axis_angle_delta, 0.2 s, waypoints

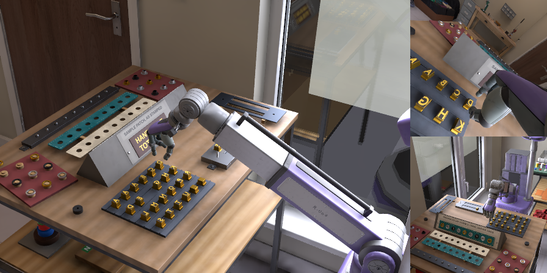R 716 104 61, 0 0 -100, 100 0 0, 11, tips 15 27 121, 15 68 123, 6 36 87, -8 31 78, -18 32 70. Base. Camera -86 1203 1021, 42 -72 -55, -86 -51 1

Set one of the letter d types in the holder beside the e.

position: 0.2 0.4 -1.0; rotation: 0.68 -0.72 0.15 0.3; gripper: 1.1; thumb: 0.0 0.0 0.0; index: 0.0 0.0 0.0; middle: 0.0 0.0 -0.1; ring: 0.0 -0.1 -0.1; little: 0.0 0.0 0.0
base: 0.0 0.0 0.0
